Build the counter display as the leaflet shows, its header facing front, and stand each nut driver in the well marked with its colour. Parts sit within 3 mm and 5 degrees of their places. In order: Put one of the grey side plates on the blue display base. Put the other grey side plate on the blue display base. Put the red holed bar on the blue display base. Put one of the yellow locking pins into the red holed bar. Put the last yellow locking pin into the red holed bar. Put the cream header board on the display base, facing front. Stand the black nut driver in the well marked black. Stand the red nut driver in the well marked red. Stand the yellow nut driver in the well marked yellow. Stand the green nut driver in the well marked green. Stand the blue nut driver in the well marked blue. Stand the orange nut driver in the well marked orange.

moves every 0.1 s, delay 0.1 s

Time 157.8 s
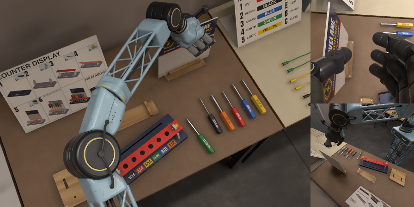C567 R543779434551582527546501411028t500472675i530524678m500524678r470524677e463720308

Ri500503501m500503501r500503501
hold
hold
hold
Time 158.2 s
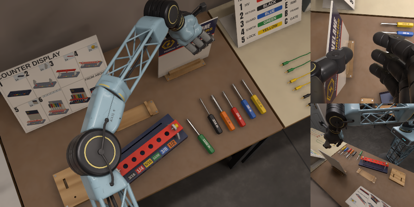C567 R541780436551582526546500411030t500472676i530525678m500526678r470525678e463723310

hold
R501499500
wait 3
R496500509500498503500t500503500i500497500m500497500r500496500
R491502520501496505500t500503499i500499499m500498499r500498499
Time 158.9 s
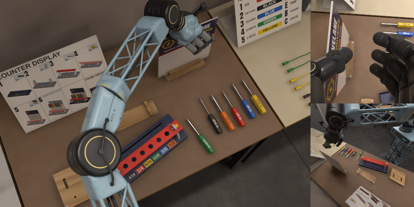C567 R542780436551582527546500411031t500472676i530525678m500526678r470525678e463723310

R487507531501495506500t500510497i500495498m500495498r500495498
R484513536501496505500t500502500i500498500m500498500r500498500
R485521532500501500500t500504499i500498500m500498500r500498500
R489528523499506495500t500510497i500495499m500495499r500494499
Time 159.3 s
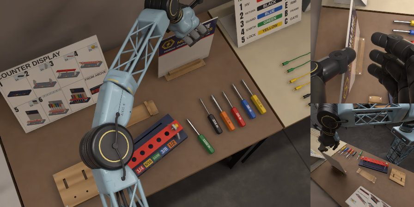C567 R536782447544585530550504414021t500478674i530522677m500522677r470521677e472727316

R492535513499505495500t500498501i500501501m500501501r500501501
R497538505500502497500t500496502i500501501m500501501r500502501
R501533500
R500525499500500500500t500497501
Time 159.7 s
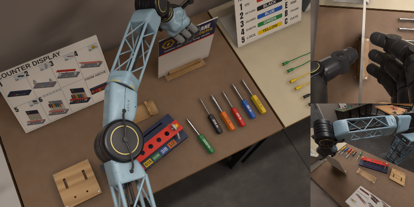C567 R533796453551582526545500411019t500479675i530521678m500521678r470520678e476742322

R500513500
hold
hold
hold
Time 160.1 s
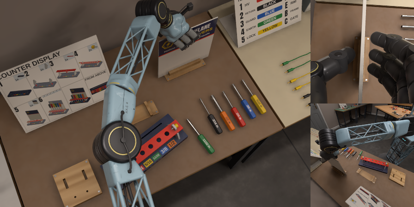C567 R533803453551582525545500411022t500476676i530521678m500521678r470521678e475745322

Rt500502500i500498500m500498500r500498500
Rt500505500i500495500m500495500r500495500
Rm500495500r500495500
Rt500505500i500495500m500495500r500494500
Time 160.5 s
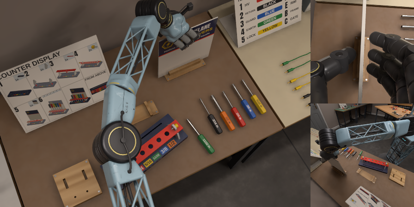C567 R533802453551582526545500411017t500479676i530519678m500519678r470519678e475745322

Rt500505500i500495500m500495500r500494500
Rt500505500i500495500m500495500r500494500
Rt500505500i500495500m500495500r500494500
Rt500505500i500495500m500495500r500494500
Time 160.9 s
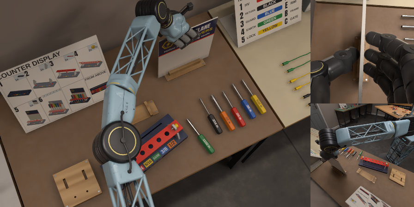C567 R533802453551582526545500411005t500484676i530513678m500513678r470512678e475745322

Rt500500499i500495500m500495500r500499500
Rt500505498i500498499m500498499r500497498
Rt500514494i500495497m500495497r500493496
Rt500522489i500492495m500491495r500489495
R500498500t500522489i500490495m500490495r500488495
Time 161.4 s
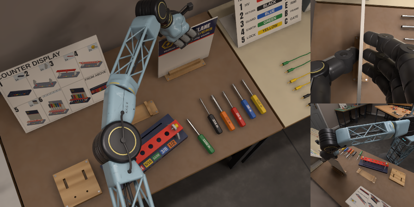C567 R533802453551582525545500411001t500486676i530510678m500510678r470510678e475745322

R500491500i500489495m500489495
R500482499r500487495
R499473497
R497469494500500501500
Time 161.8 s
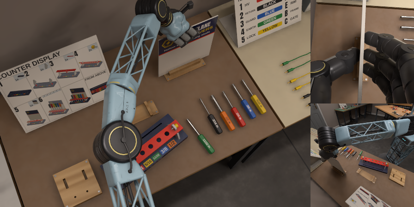C567 R533799453551582525545500411000t500487675i530510677m500510678r470510678e475743322

R490473482500499504500
R484481468500498507500
R478488457499498508500
R475492453499497507500
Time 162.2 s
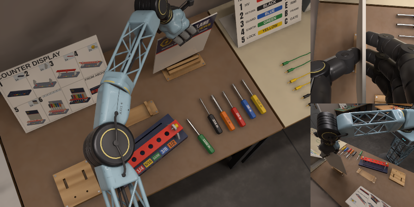C567 R530789446546585526547502412000t500487675i530510677m500510678r470509678e468732316

R475497450499497507500e463456460
R473498447500496506500
R474498445500496505500
R474500443500497504500
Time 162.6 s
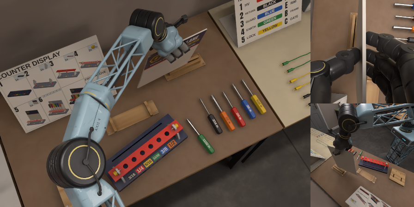C567 R520787426536589529551507414000t500487675i530510677m500510678r470509678e453714299

R475500442501497503500
R477500441501497502500
R479500441501498501500
R480501441501499501500
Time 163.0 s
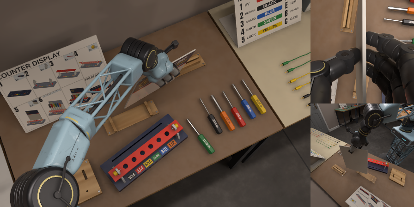C567 R510787402530590533555512417000t500487675i530510677m500510678r470509678e442698277

R481501442501499500500
R483500442501499499500
R484502443501500498500
R485503444501500498500
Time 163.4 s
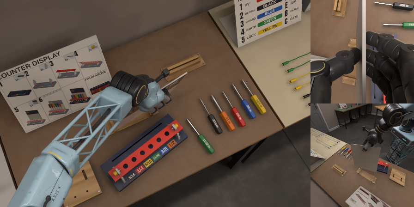C567 R502788378529589536557515419000t500487675i530510677m500510678r470509678e436687255

R487503449500500498500
R490503455500500498500
R493506469
R496509482
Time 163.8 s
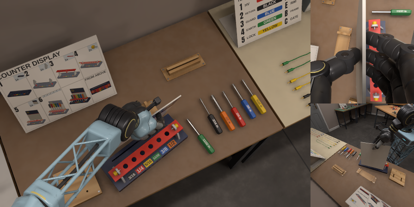C567 R497789357530587538558515420000t500487675i530510677m500510678r470509678e431682234

R499508493499500499500
hold
hold
hold
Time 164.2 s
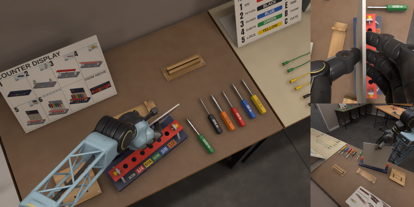C567 R496792352531587538558514420000t500487675i530510677m500510678r470509678e429682231

R502503502500499500500
R502507503500497501500
R501508502
R499507499
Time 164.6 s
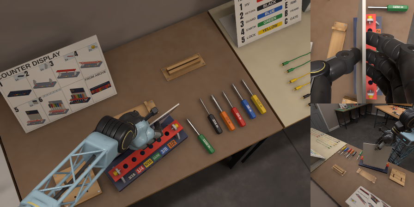C567 R496794353531587538559514421000t500487675i530510677m500510678r470509678e431682232

R497505496
R496503494
R497502493
R497502492i500490496r500487494
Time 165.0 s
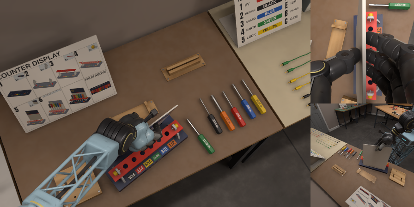C567 R495796352530587538560514421000t500487675i530510677m500510678r470510678e431681232

R497502492
R498502492
R497502496499500499500
R494502502498500498500
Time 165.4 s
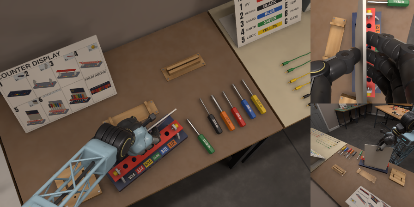C567 R494797348530587539560514421000t500487675i530510678m500510678r470509678e431681229

R491501510496500497500
R489500516494500496500
R489500522493500495500
R489501524493500494500
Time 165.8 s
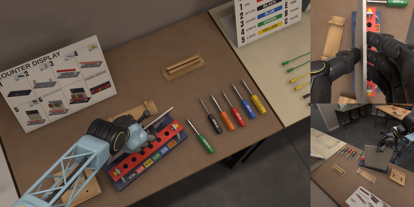C567 R491797351534588535560508421000t500487675i530510678m500510678r470509678e425688231

R493501524494500494500
R497501522495500495500
R502500518497500496500
R504501513499500497500
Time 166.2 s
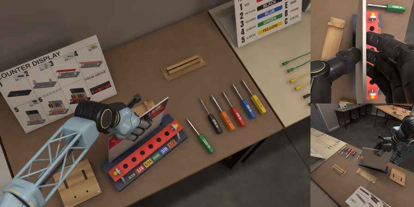C567 R488797360541587527561496420000t500487675i530510678m500510678r470509678e418700240

R500502504501500497500
R495503497503500497500
R491505493504500496500
R490507492504500496500
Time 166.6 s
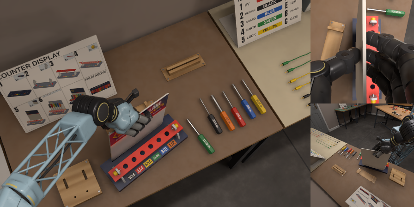C567 R488798363545585527560493420000t500487675i530510678m500510678r470509678e415704242

R492509493503500497500
R494509495
R497506497
hold
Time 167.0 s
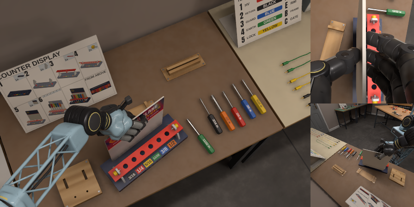C567 R484802360548582530560494420000t500487675i530510678m500510678r470509678e411709237

hold
R500502500500501500500
hold
hold
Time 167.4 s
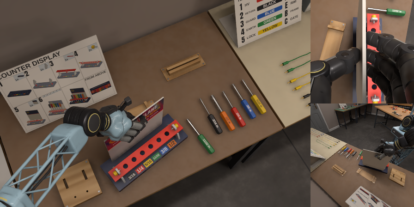C567 R484802360549582530560494420000t500487675i530510678m500510678r470510678e410710236

R500502499t500515493i500492497m500492496r500489495
Rt500505498i500497499m500497499r500496499
R500502499t500499500i500501500m500501500r500501500
hold
Rt500499500i500501500m500501500r500501500
